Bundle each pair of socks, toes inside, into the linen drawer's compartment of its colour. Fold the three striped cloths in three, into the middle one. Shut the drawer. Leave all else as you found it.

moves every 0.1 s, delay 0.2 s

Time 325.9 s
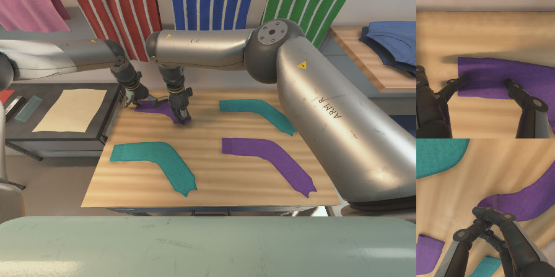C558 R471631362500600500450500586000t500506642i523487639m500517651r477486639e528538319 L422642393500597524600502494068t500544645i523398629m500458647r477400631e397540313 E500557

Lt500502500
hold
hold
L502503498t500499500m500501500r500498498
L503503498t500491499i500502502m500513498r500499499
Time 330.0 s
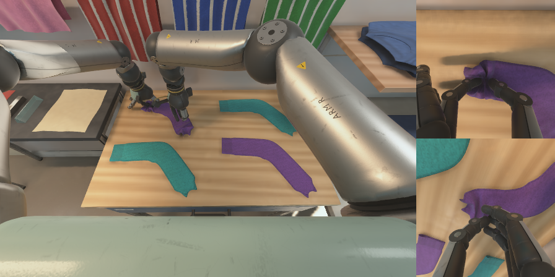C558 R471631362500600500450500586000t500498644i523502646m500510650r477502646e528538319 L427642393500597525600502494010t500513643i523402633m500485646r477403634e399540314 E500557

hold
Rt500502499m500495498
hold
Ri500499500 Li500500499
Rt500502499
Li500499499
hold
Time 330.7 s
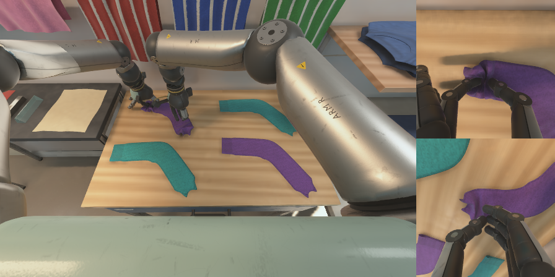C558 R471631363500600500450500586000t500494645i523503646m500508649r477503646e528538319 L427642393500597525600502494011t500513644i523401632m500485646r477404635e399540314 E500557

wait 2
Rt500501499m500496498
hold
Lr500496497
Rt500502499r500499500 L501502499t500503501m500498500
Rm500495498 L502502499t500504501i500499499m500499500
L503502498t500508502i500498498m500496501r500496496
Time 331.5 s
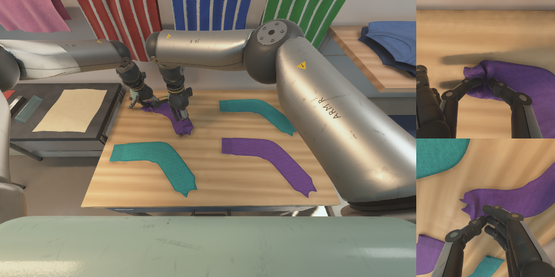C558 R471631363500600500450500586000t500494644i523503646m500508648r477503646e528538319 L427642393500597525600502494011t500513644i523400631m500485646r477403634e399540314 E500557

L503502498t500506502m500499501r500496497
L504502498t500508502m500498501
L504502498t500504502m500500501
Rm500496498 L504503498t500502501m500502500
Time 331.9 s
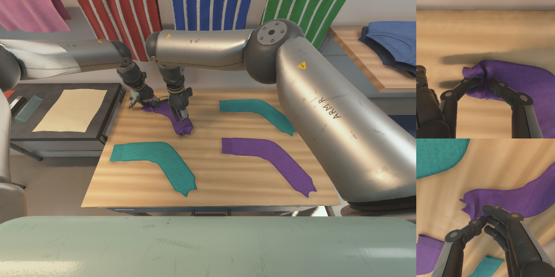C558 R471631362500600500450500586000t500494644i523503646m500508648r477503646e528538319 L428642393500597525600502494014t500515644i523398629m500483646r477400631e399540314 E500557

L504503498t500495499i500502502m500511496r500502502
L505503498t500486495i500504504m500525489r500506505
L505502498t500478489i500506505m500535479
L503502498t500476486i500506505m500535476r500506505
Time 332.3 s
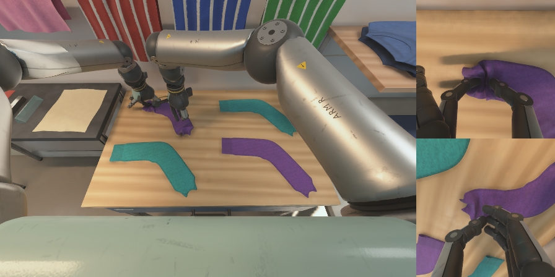C558 R471631363500600500450500586000t500494644i523503646m500508648r477503646e528538319 L429642393500597525600502494007t500513643i523398630m500488645r477398630e400540315 E500557

L503501498t500476486i500506505m500535476r500506505
Li500506505r500507505
Li500507505
Lr500504503
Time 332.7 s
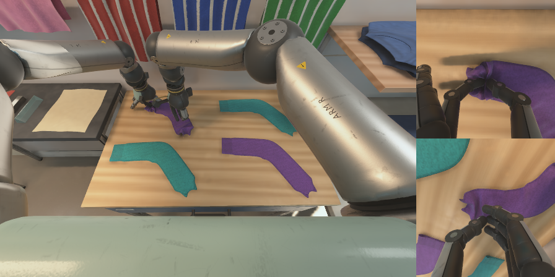C558 R471631362500600500450500586000t500494644i523503646m500508648r477503646e528538319 L430642392500597525600502494001t500510642i523405635m500491643r477406636e400540315 E500557

Lr500505503
Li500504502
Li500504503r500502501
Li500505503r500502501
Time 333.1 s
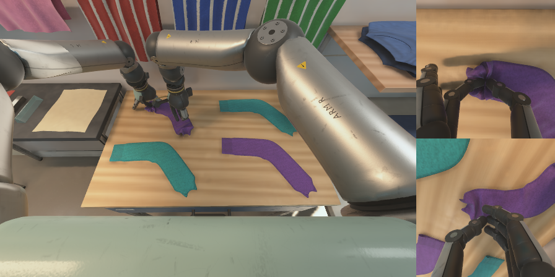C558 R471631362500600500450500586000t500494644i523503646m500508648r477503646e528538319 L430642392500597525600502494001t500510642i523411640m500491643r477412641e400540315 E500557

Lr500503501
Li500499499
Li500500499r500503502
Rt500501499 Li500501500r500504502
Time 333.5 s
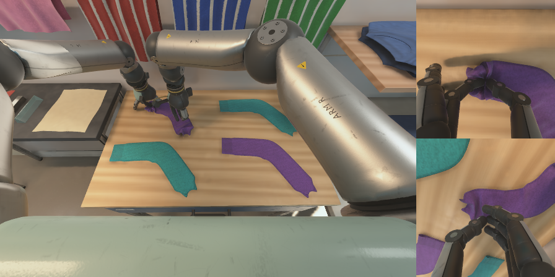C558 R471631362500600500450500586000t500494644i523503646m500508648r477503646e528538319 L430642392500597525600502494001t500510642i523416643m500491643r477417643e400540315 E500557

Li500503502
Li500505502r500501500
Rt500502499 Li500504502r500501500
Li500502501r500502501
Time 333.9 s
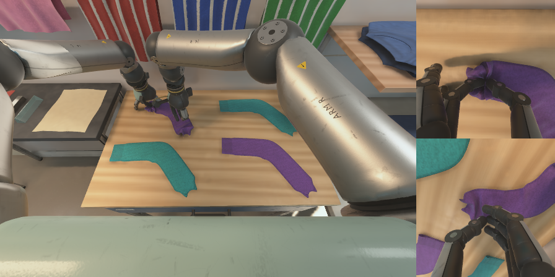C558 R471631362500600500450500586000t500494644i523503646m500508648r477503646e528538319 L430642392499597525600502494001t500510642i523418644m500491643r477420644e400540315 E500557

L501498498i500502501r500503501
L501495498
L501491499i500501500
L502488498i500501500
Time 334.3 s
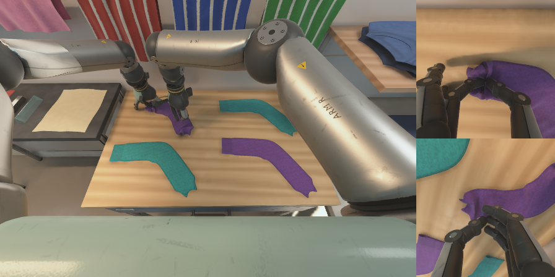C558 R471631362500600500450500586000t500494644i523503646m500508648r477503646e528538319 L430642392499597524600502494001t500510642i523421645m500491643r477422645e400540314 E500557

L503488497
L502488497
L502489497
L502489497
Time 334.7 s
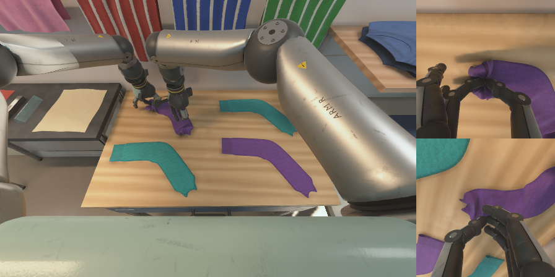C558 R471631362500600500450500586000t500494644i523503646m500508648r477503646e528538319 L431637391499597524600502494001t500510642i523423645m500491643r477423645e399537314 E500557

L502490495
L502490493
R501499498 L501490492
L501491492
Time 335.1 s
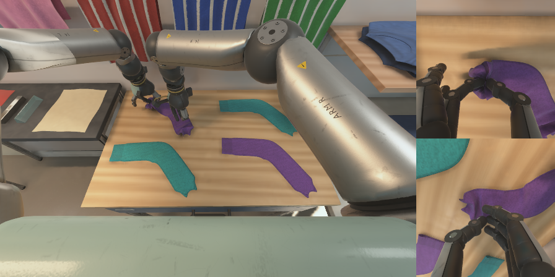C558 R471631362500600500450500586000t500494644i523503646m500508648r477503646e528538319 L431633390500597524600502494001t500510642i523423645m500491643r477423645e398535312 E500557

L501494493
L501496495
L501497497
hold
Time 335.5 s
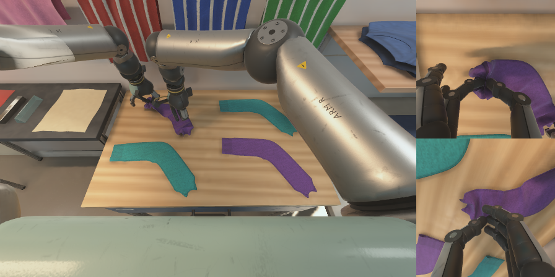C558 R471631362500600500450500586000t500494644i523503646m500508648r477503646e528538319 L432631387499597524600502494001t500510642i523423645m500491643r477423645e396533311 E500557

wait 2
Rt500495502i500510504m500503501r500510503
Rt500475507i500536507m500524505r500536507
Rt500449507i500572499m500548504r500572499
Rt500440501i500584483m500550501r500584483
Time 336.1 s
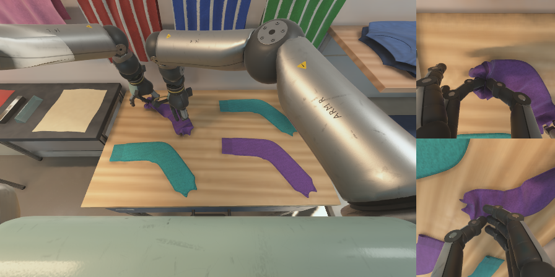C558 R471631362500600500450500586007t500489646i523514650m500513650r477513650e528538319 L432630387499597524600502494001t500510642i523423645m500491643r477423645e396533311 E500557

Rt500452496i500561480m500545494r500562480
Rt500471493i500531483m500528493r500532484
Rt500483494i500512491m500515495r500513491
Rt500490496i500509493r500508493
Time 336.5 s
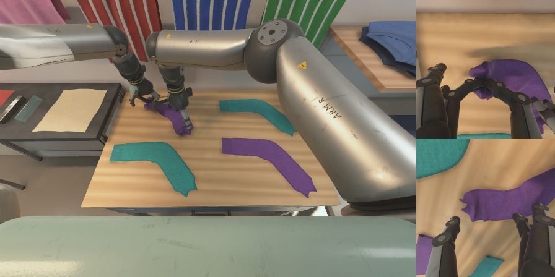C558 R471631362500600500450500586118t500433648i523593636m500569649r477594636e528538319 L432630387499597524600502494001t500510642i523423645m500491643r477423645e396533311 E500557

Rt500496498m500501499r500506495
hold
Ri500501499m500499500
R501499498t500501501m500497501
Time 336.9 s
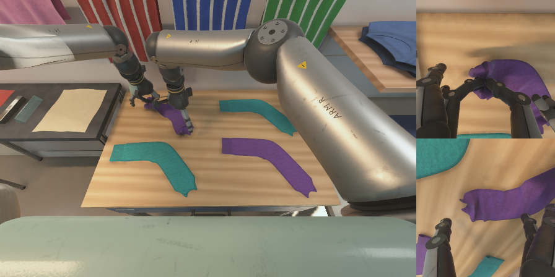C558 R471631362500600500450500586126t500426645i523602630m500573647r477603629e528538319 L432630387499597524600502494001t500510642i523423645m500491643r477423645e396533311 E500557

R500499498500501500500t500507503i500498502m500488504r500498502
R500499498t500502500i500501499m500499500r500500499
R500500497t500503499m500498499
R500500497r500501499
R499500497501501500500t500502499i500501499
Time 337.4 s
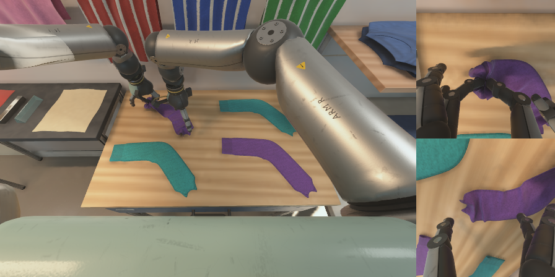C558 R470631362500600500450500587121t500429646i523601630m500568648r477600631e528538319 L432630387499597524600502494001t500510642i523423645m500491643r477423645e396533311 E500557

R499500497t500503499m500498499
R500500497500501501500t500504499m500497499
R500501498500501501500t500504499m500496499
R501501498t500504500m500496500
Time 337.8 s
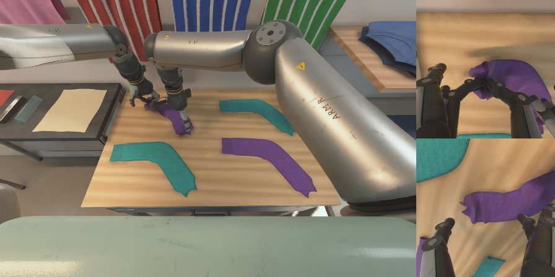C558 R469631361500600500452500587115t500433645i523600631m500566647r477601631e528539319 L432630387499597524600502494001t500510642i523423645m500491643r477423645e396533311 E500557

R500501498m500495500
R500501498500501500500t500503500m500495500
R500502497t500506500m500495500
R501502497501501500500t500504500m500495500e498499499
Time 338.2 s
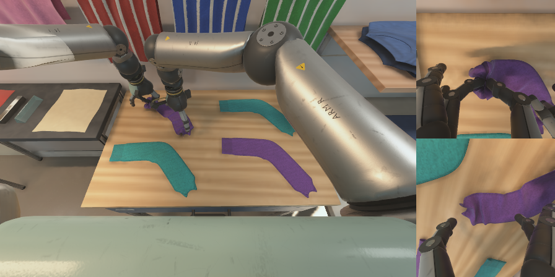C558 R469632361499600500452499588108t500436645i523600631m500561647r477601631e528539319 L432630387499597524600502494001t500510642i523423645m500491643r477423645e396533311 E500557

R501502498t500506500m500495500
R500501498500501500500t500507500m500495500
R500501498t500509500m500495500
R501502498t500508500m500495500
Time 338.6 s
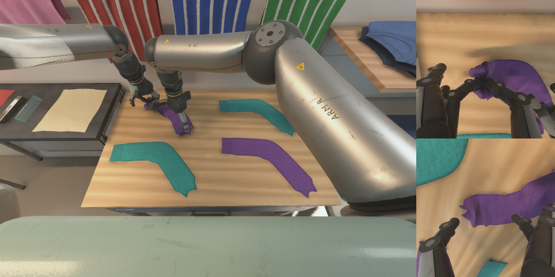C558 R469633361500600501454499589094t500442645i523600631m500555646r477601631e527539319 L432630387499597524600502494001t500510642i523423645m500491643r477423645e396533311 E500557

R501503499501501501500t500508500m500495500
R501502499t500506500m500495500
R501502498t500506500m500495500
R500503498500501500500t500506500m500495500
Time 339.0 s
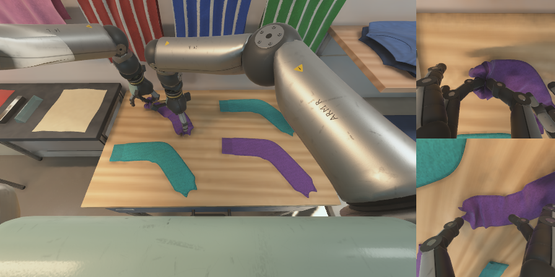C558 R469635361499600501455498589080t500451645i523600631m500549646r477601631e528540319 L432630387499597524600502494001t500510642i523423645m500491643r477423645e396533311 E500557

R501503498t500506500m500495500
R501503498t500500499m500495500
R501504499t500500499m500496500
R501505499t500501500
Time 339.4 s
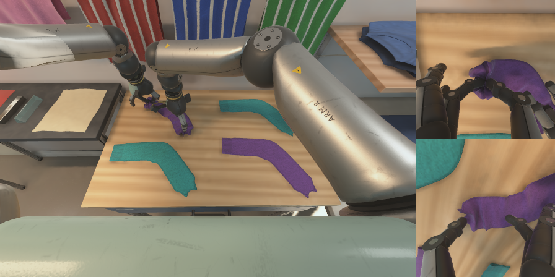C558 R468636360499600501456499590069t500456645i523600631m500543646r477601631e528541319 L432630387500597524600502494001t500510642i523423645m500491643r477423645e396533311 E500557

R501506499t500505500m500493500r500501499
R501506498t500501500m500499500r500502498
R502504498t500501500i500503497
R502502499
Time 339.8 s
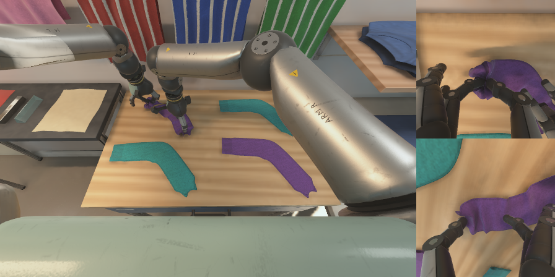C558 R468639360499600501455498590063t500458645i523600631m500538646r477601631e527543319 L432630387499597524600502494001t500510642i523423645m500491643r477423645e396533311 E500557

hold
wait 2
R501500498
R501502498
R501503499
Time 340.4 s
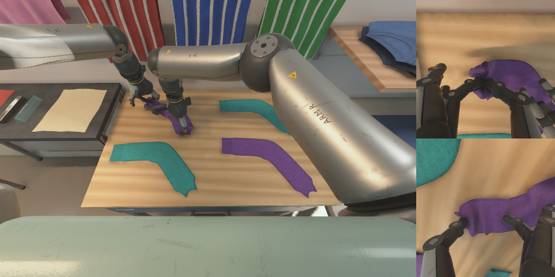C558 R468640360499600501456498590065t500457645i523601631m500540646r477601631e527543319 L432630387499597524600502494001t500510642i523423645m500491643r477423645e396533311 E500557

R501503499
R501503498
R502504498
R502504499
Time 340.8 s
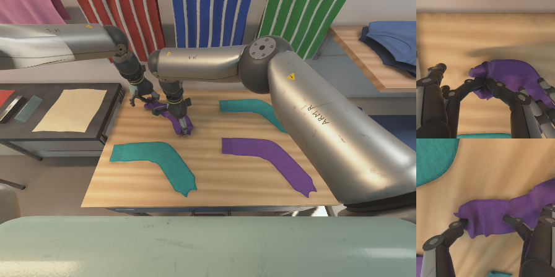C558 R468642360499600501456499590065t500457645i523601631m500540646r477601631e527545319 L432630387499597524600502494001t500510642i523423645m500491643r477423645e396533311 E500557

R501503499
hold
Rt500501500
hold
